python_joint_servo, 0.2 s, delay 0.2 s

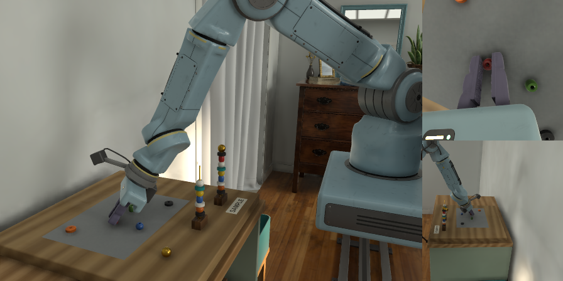R joints -46 56 -18 105 -34 -22 -127, 572 336 801, 47 33 -82, 57 -82 0, 13. Torso joints 529. Base. Camera 135 881 1144, 36 -89 -26, -92 -38 1
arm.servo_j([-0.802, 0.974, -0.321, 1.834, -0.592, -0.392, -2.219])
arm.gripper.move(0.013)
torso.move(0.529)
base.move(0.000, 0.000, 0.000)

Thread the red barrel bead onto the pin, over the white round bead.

arm.servo_j([-0.797, 0.954, -0.314, 1.840, -0.610, -0.377, -2.217])
arm.gripper.move(0.009)
